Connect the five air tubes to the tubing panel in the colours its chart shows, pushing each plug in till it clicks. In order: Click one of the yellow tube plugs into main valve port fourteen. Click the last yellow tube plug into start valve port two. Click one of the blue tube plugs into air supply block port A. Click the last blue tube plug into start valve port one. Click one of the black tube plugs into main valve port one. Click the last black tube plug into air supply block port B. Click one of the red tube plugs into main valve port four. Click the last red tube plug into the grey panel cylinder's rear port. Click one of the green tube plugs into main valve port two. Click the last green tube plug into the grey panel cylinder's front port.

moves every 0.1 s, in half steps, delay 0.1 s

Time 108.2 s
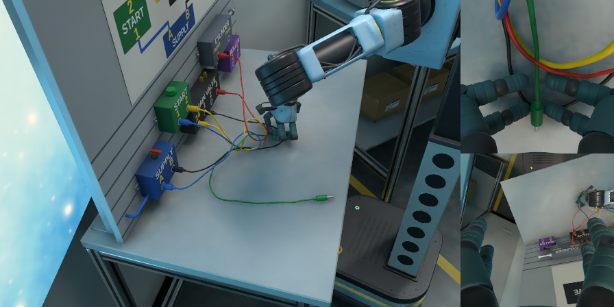C543 R575558542501600500447500415112t519434631i519566631m481566631r481434631e633541574 L520710483479597492466500594013t519514609i519485609m481485609r481515609e519618423

Lt500495500i500505500m500500499r500501500
Lt500495499i500505500m500499499
Lt500495500i500505500r500501499
Lt500495500i500505501
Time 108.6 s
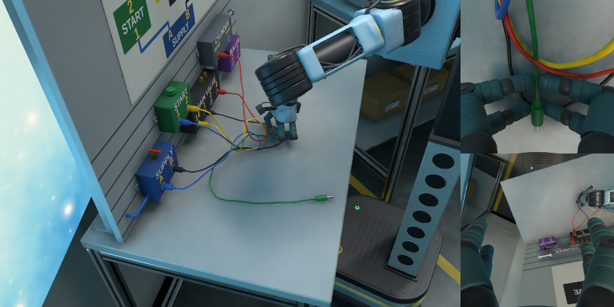C543 R575558542501600500447500415112t519434631i519566631m481566631r481434631e633541574 L520710483479597492466500594001t519508609i519490609m481485609r481515609e519618423

Lt500495500i500505500
Lt500496497i500506496m500506497r500494497
Lt500488488i500517484m500517487r500483487
Lt500483481i500524472m500524476r500476476
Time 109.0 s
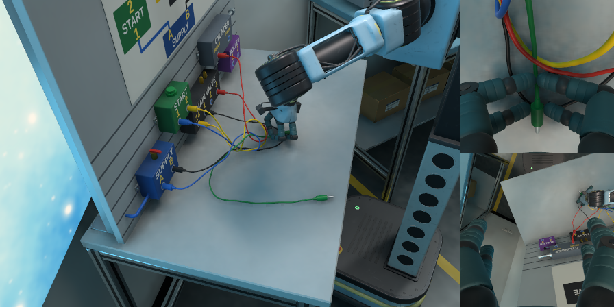C543 R575558542501600500447500415112t519434631i519566631m481566631r481434631e633541574 L520710483479597492466500594000t519507611i519491611m481487609r481514608e519618423

Lt500482479i500525469m500525473r500475473
Lt500484483i500523473m500524474r500476474
L503500500i500522474
hold
L503502500
hold
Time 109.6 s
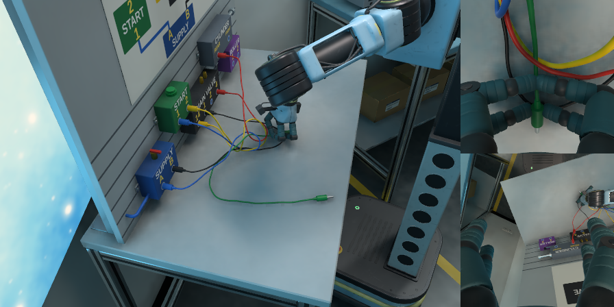C543 R575558542501600500447500415112t519434631i519566631m481566631r481434631e633541574 L521710483479597492466500594000t519504607i519495607m481488607r481512607e519618423

L502502499
hold
hold
hold
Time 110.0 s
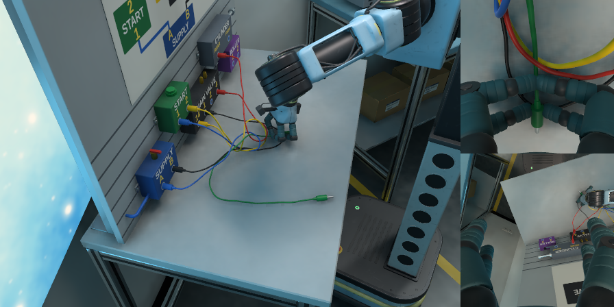C543 R575558542501600500447500415112t519434631i519566631m481566631r481434631e633541574 L520710483479597492466500594000t519504607i519495607m481488607r481512607e519618423

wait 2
L504494502502500499500
L505488504504500495500
L508482504504500492500
L509478505504498492500
L512474509504494492500
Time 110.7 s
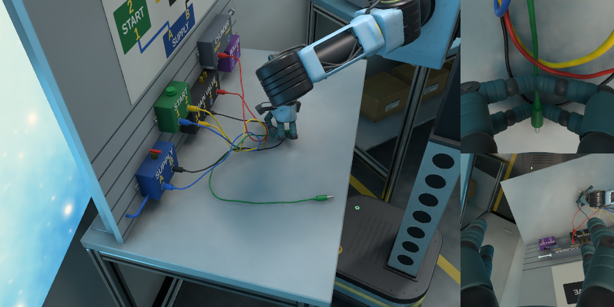C543 R575558542501600500447500415112t519434631i519566631m481566631r481434631e633541574 L521709483481598493466500594000t519504607i519495607m481488607r481512607e519617422

L517468512505484494500
L518464516511460494500
L520460522515436496500
L521458530519410498500
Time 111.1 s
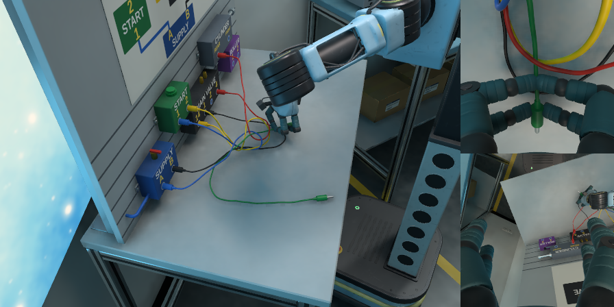C543 R575558542501600500447500415112t519434631i519566631m481566631r481434631e633541574 L523704485486599496457498590000t519504607i519495607m481488607r481512607e520616420

L521456537519394498500
L516458546519386498500e490504523
L508464552519382498500e486504534
L493472556516380498500e483504536
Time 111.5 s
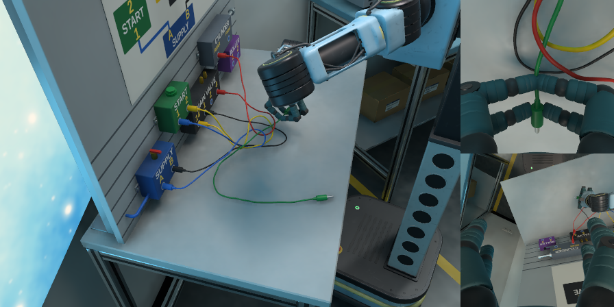C543 R575558542501600500447500415112t519434631i519566631m481566631r481434631e633541574 L526697491489599500414491550000t519504607i519495607m481488607r481512607e519616421

L476480554516380498500
L461488548515380496500
L450496539515380496500t500485485
L442500527512380496500
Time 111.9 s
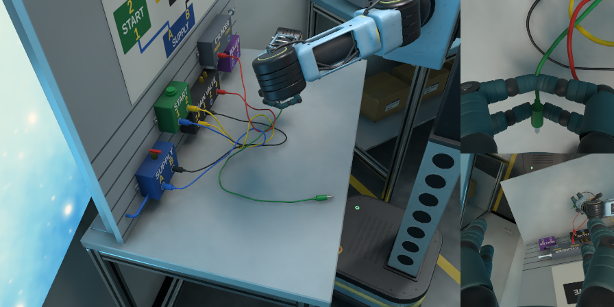C543 R575558542501600500447500415112t519434631i519566631m481566631r481434631e633541574 L523693501490600502403491479000t519504607i519495607m481488607r481512607e517617427

L438502518509382495500
L435504510508392494500e497504512
L435504508506406495500
L435504505505432496500
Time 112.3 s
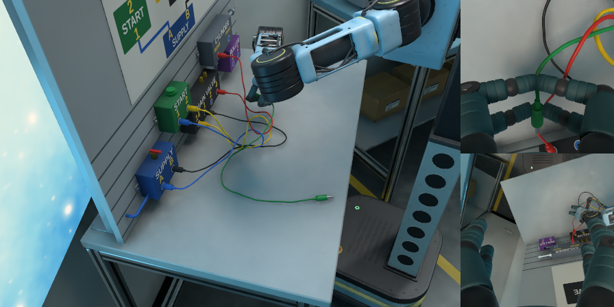C543 R575558542500600500447500415112t519434631i519566631m481566631r481434631e633541574 L512693504493600501440497420000t519504607i519495607m481488607r481512607e516620430

L438506502503458498500
L442508504502480499500
L448508505
L457508506
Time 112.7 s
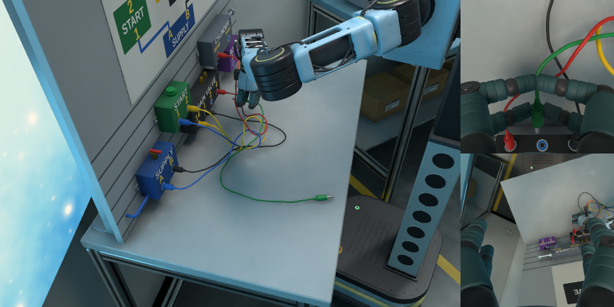C543 R575558542500600500447500415112t519434631i519566631m481566631r481434631e633541574 L500695505495600501469500405000t519504607i519495607m481488607r481512607e516620432

L462508507
L469508506501500502500
L474506505
L481504505
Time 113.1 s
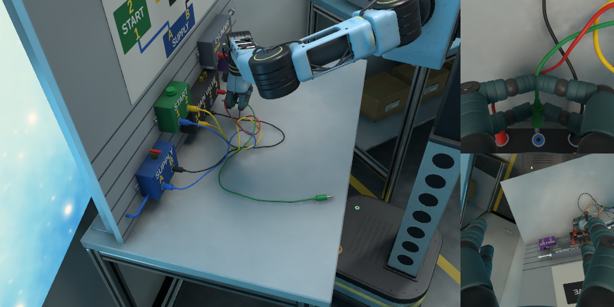C543 R575558542500600500447500415112t519434631i519566631m481566631r481434631e633541574 L493696506495600502469500405000t519504607i519495607m481488607r481512607e515621434

L486502505
L492502503
hold
hold
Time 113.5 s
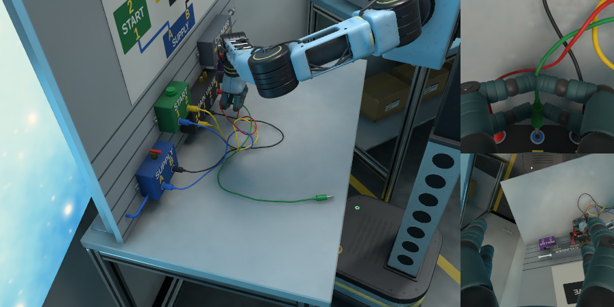C543 R575558542500600500447500415112t519434631i519566631m481566631r481434631e633541574 L490697507495600502469500405000t519504607i519495607m481488607r481512607e515621436

hold
hold
hold
L503498498
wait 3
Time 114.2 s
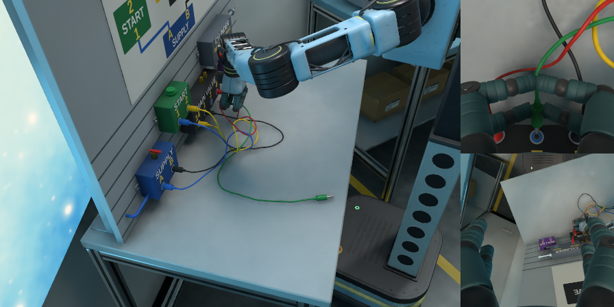C543 R575558542501600500447500415112t519434631i519566631m481566631r481434631e633541574 L489697507495600502470500405000t519504607i519495607m481488607r481512607e515621436

L498502501
L496504501500500503500
L494506502501502504500
L494506502
L490504503
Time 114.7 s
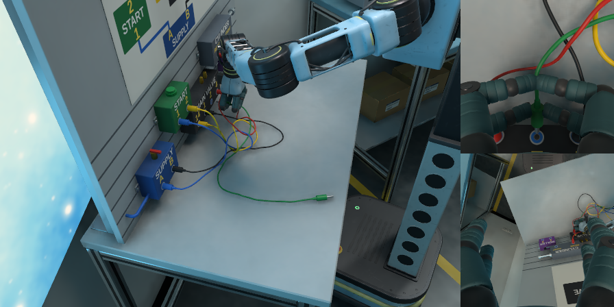C543 R575558542500600500447500415112t519434631i519566631m481566631r481434631e633541574 L488698507493600502469500405000t519504607i519495607m481488607r481512607e515622436

L486500505501500502500
L485498507
L482498506
L481498508
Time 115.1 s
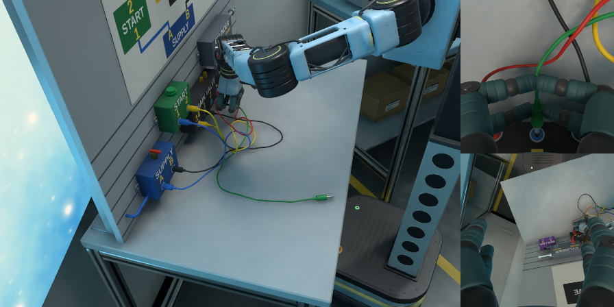C543 R575558542500600500447500415112t519434631i519566631m481566631r481434631e633541574 L486699508492600503469500405000t519504607i519495607m481488607r481512607e515622437

L478498507
L478498507
L475498507
L472500509
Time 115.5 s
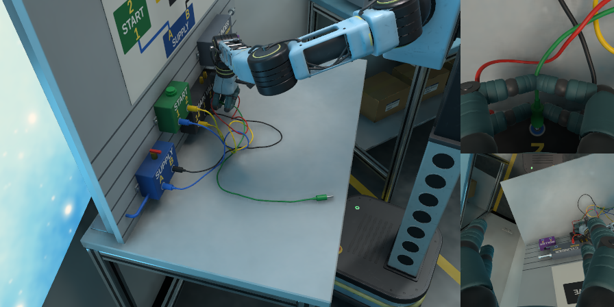C543 R575558542500600500447500415112t519434631i519566631m481566631r481434631e633541574 L482698509492600503469500405000t519504607i519495607m481488607r481512607e514622440

L473500508
L471500508
L471502508
L475504507
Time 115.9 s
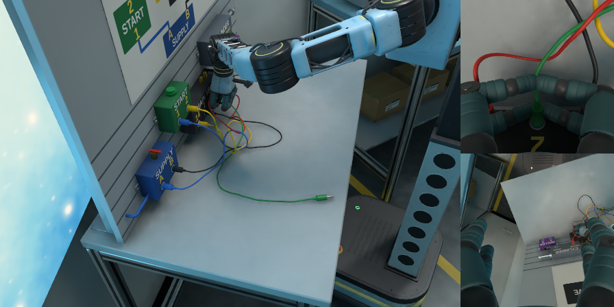C543 R577558541500600500447500415112t519434631i519566631m481566631r481434631e633541574 L480698510491600503469500405000t519504607i519495607m481489607r481512607e514623442

hold
hold
hold
hold
L488502504
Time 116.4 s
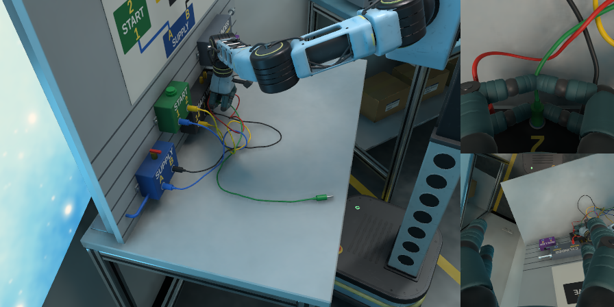C543 R577558541500600500447500415112t519434631i519566631m481566631r481434631e633541574 L480698510491600503469500405000t519504607i519495607m481489607r481512607e514623442

L497502500
L504502499
L508502497
L509502498
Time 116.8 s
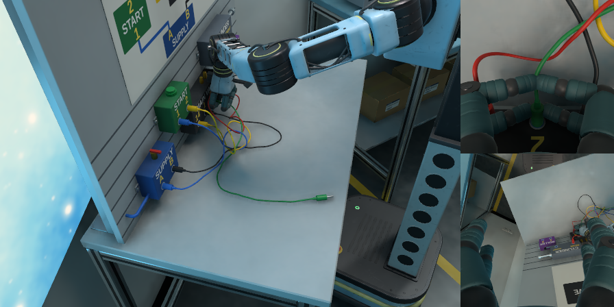C543 R575558542500600500447500415112t519434631i519566631m481566631r481434631e633541574 L480698510491600503469500405000t519504607i519495607m481489607r481512607e514623441

Le498494501
hold
hold
hold
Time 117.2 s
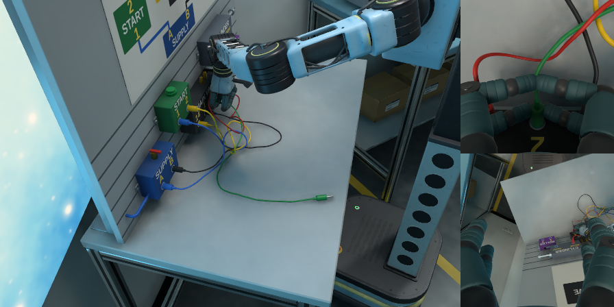C543 R575558542501600500447500415112t519434631i519566631m481566631r481434631e633541574 L480698510492600503469500405000t519504607i519495607m481489607r481512607e514622441

L504502499i500522475m500523475r500477475
L503502500t500491490i500515483m500518483r500482483
L503500500t500505498i500499496m500504495r500496495
L504498499t500515502i500486502m500492501r500507501
L514490495t500517503i500483503m500490502r500509502
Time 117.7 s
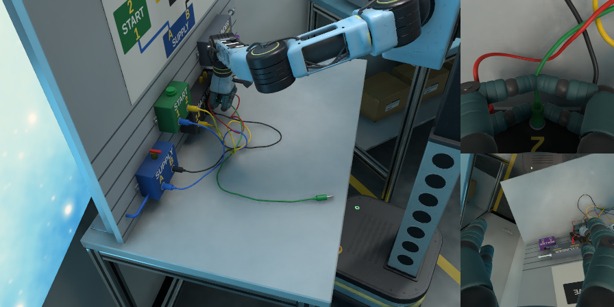C543 R575558542500600500447500415112t519434631i519566631m481566631r481434631e633541574 L481698510492600503469500405000t519505606i519495606m481488607r481512607e514622441

L524480492t500514503i500482504m500490502r500509502
L540468486500494500500t500506501i500485503m500494502r500508502
L559460482499484498500t500501500i500488502m500499500
L572444475500464500500t500499500i500497501m500501500
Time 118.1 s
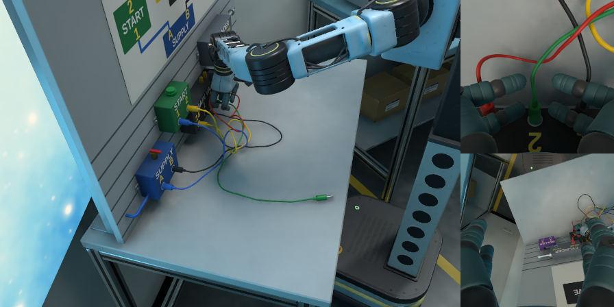C543 R574558542501600500447500415112t519434631i519566631m481566631r481434631e633541574 L483696509492600503470500405027t519522609i519479609m481478609r481521609e514620438

L578438467500444497500i500503500r500499500
L581436457500420497500i500504500r500497500
L583438448500400497500
L581444435500388497500
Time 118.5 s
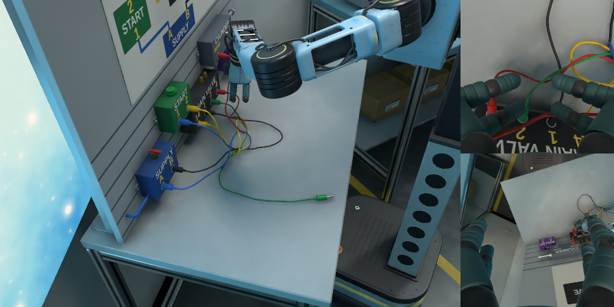C543 R575558542500600500447500415112t519434631i519566631m481566631r481434631e633541574 L496686503492600501499501400028t519521609i519477609m481479609r481523609e516617429

L578452424500380497500e529474429
L568466409500378497500
L560482398500376497500
L548500389500376497500
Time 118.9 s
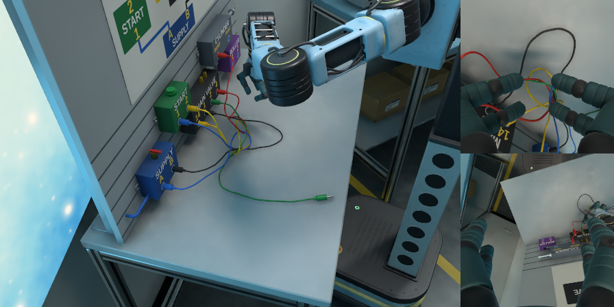C543 R575558542501600500447500415112t519434631i519566631m481566631r481434631e633541574 L509677491494600498563502422026t519521609i519479609m481479609r481521609e521613417

L538512386500376497500
L533522386499376498500
L531528387499378498500
L534530390499378498500
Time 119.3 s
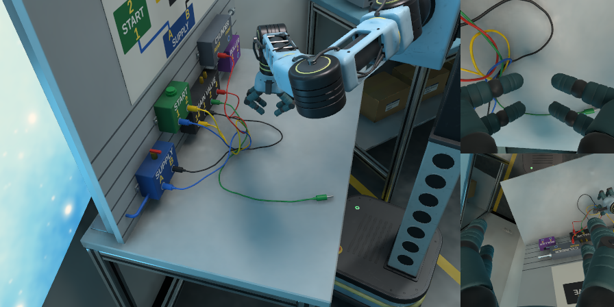C543 R575558542501600500447500415112t519434631i519566631m481566631r481434631e633541574 L516679471498600496599502486026t519521609i519479609m481479609r481521609e534609401

L538530392499378498500
L543530393499378498500e597460449
L546532393499378498500
L550532395500378500500
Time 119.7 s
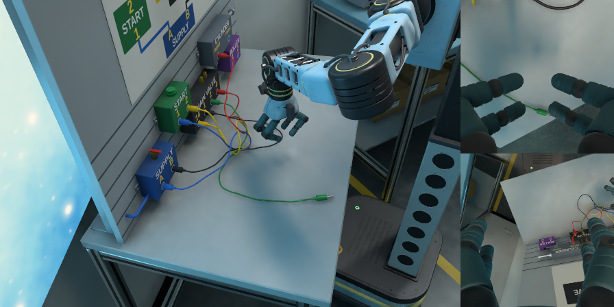C543 R575558542501600500447500415112t519434631i519566631m481566631r481434631e633541574 L522685452502600496582501557026t519521609i519479609m481479609r481521609e550601390

L551534397500380500500
L552534404500390500500e592462484
L551534412499406498500e581472490
L545534427499428498500e562482495
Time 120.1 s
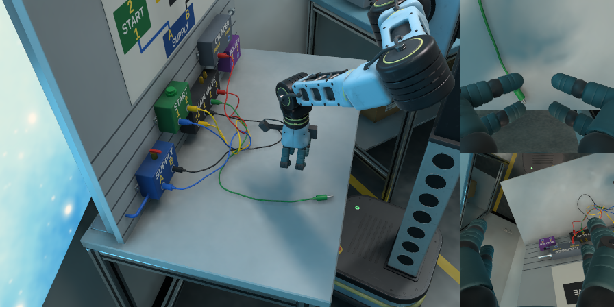C543 R575558542501600500447500415112t519434631i519566631m481566631r481434631e633541574 L530691434505600499523500597026t519521609i519479609m481479609r481521609e568594385

L537534441499448498500
L525532460497470500500
L514528476
L508516491
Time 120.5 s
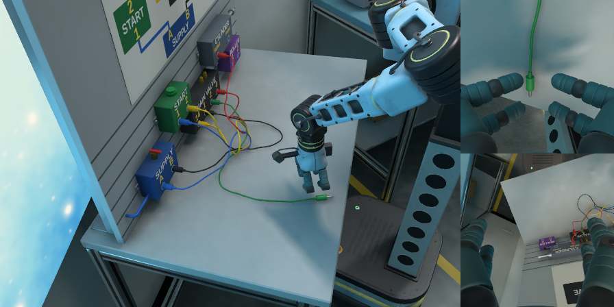C543 R575558542501600500447500415112t519434631i519566631m481566631r481434631e633541574 L537697423505600501487500599026t519521609i519479609m481479609r481521609e576591384

L504506499500500500500
hold
hold
hold
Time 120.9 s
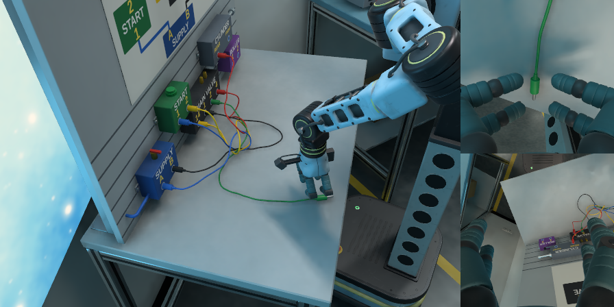C543 R575558542501600500447500415112t519434631i519566631m481566631r481434631e633541574 L538699421506600501485500599026t519521609i519479609m481479609r481521609e576591384

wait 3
L501500502
hold
hold
L501498502
hold
hold
L502510499500504500500
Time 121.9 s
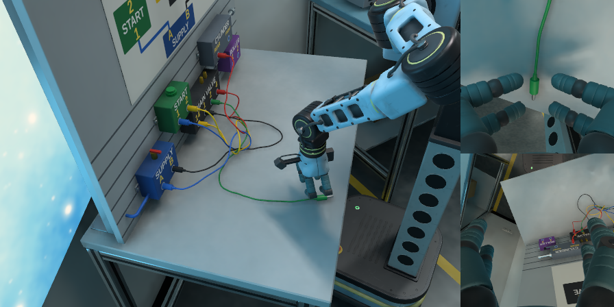C543 R575558542500600500447500415112t519434631i519566631m481566631r481434631e633541574 L537699421506600501485500599026t519521609i519479609m481479609r481521609e575591384

L502524496500508500500
L501538494500510500500
L502548496500510500500
L502548496
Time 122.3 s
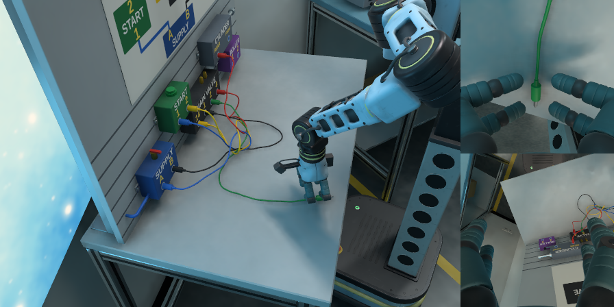C543 R575558542500600500447500415112t519434631i519566631m481566631r481434631e633541574 L537704421506600501490500599026t519521609i519479609m481479609r481521609e572593384

L502544499
L503534500
L503524500
hold
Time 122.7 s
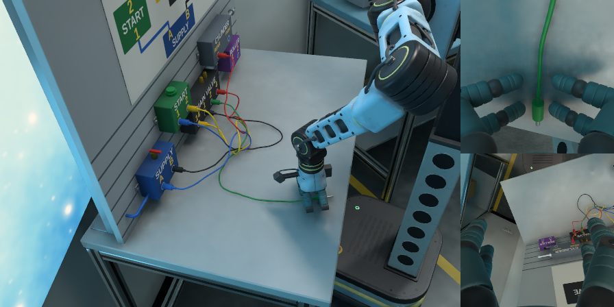C543 R575558542500600500447500415112t519434631i519566631m481566631r481434631e633541574 L537712420506600501492500600026t519521609i519479609m481479609r481521609e566596385

L503506500
hold
hold
Lt500496501i500504501m500505500r500495500
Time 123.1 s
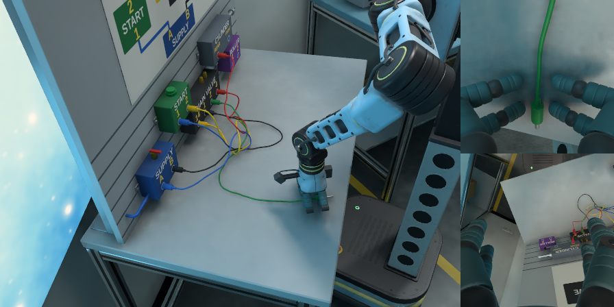C543 R575558542500600500447500415112t519434631i519566631m481566631r481434631e633541574 L537712421505600501492500600025t519520608i519479608m481479609r481521609e565597385

L502506499
L502508499t500496501i500504501m500505500r500495500
Lt500496501i500504501m500505500r500495500
L503508500t500496501i500504501m500505500r500495500
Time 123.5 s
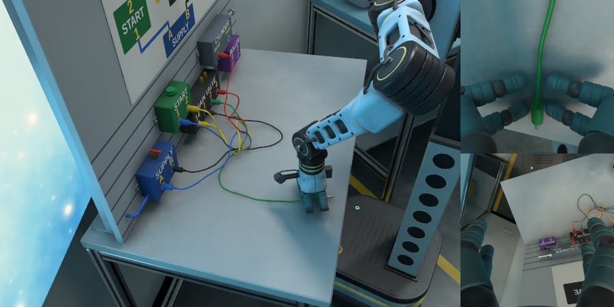C543 R575558542500600500447500415112t519434631i519566631m481566631r481434631e633541574 L537712421505600501492500600016t519516608i519483608m481484609r481516609e565597385

L503510500m500505500r500495500
Lt500497502i500503502m500499500r500501500
L503510498t500497502i500503502m500499500r500501500
Lt500497502i500503502
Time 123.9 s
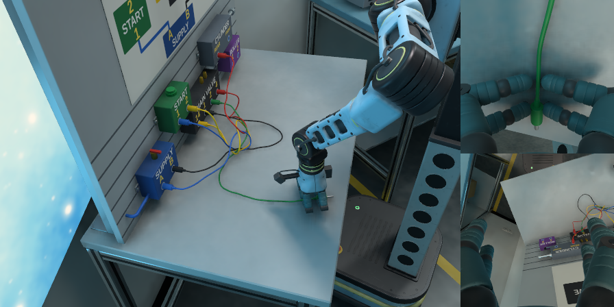C543 R575558542500600500447500415112t519434631i519566631m481566631r481434631e633541574 L537712421505600501492500600006t519511607i519488607m481486609r481514609e565597385

Lt500497502i500503502
L502510499t500497502i500503502
Lt500497502i500503502
Lt500499502i500503502
Lt500495497i500509495m500511493r500489493
